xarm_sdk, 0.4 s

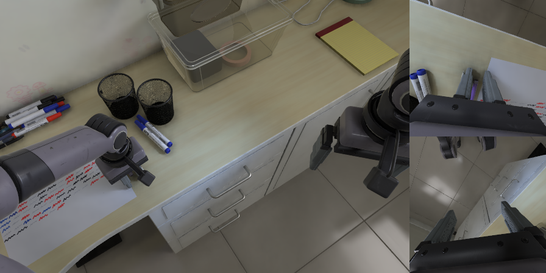R 403 28 242, 0 0 -100, 0 100 0, 94. L 385 448 14, 0 -1 -100, -78 62 0, 24. Camera 158 197 687, 48 14 -86, 23 -97 -3
right.set_servo_cartesian([402.7, 27.9, 241.9, 180.0, 0.0, 180.0])
right.set_gripper_position(850)
left.set_servo_cartesian([384.6, 447.6, 14.3, -179.8, -0.5, -128.5])
left.set_gripper_position(219)

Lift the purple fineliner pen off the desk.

right.set_servo_cartesian([402.7, 28.0, 241.9, 180.0, 0.0, 180.0])
left.set_servo_cartesian([392.6, 460.9, 14.2, -179.7, -0.6, -128.5])
